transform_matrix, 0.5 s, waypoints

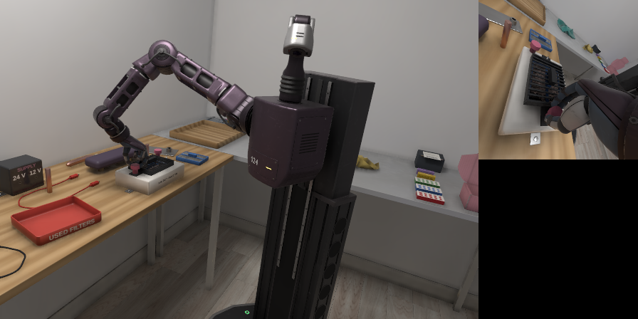R 320 -434 90, 0 0 -100, -100 4 0, 18, tips 18 23 104, 20 52 104, 6 56 105, -9 36 47, -18 35 43. Base. Camera 712 640 543, -58 -74 -34, -80 59 11
matrix: -0.042 -0.999 0.000 0.320 -0.999 0.042 -0.005 -0.434 0.005 -0.001 -1.000 0.090; gripper: 0.018; thumb: 0.018 0.023 0.104; index: 0.020 0.052 0.104; middle: 0.006 0.056 0.105; ring: -0.009 0.036 0.047; little: -0.018 0.035 0.043
base: 0.000 0.000 0.000

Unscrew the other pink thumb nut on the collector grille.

matrix: 0.895 -0.446 -0.002 0.320 -0.446 -0.895 -0.001 -0.427 -0.002 0.002 -1.000 0.091; gripper: 0.002; thumb: 0.014 0.038 0.099; index: 0.019 0.047 0.102; middle: 0.005 0.049 0.102
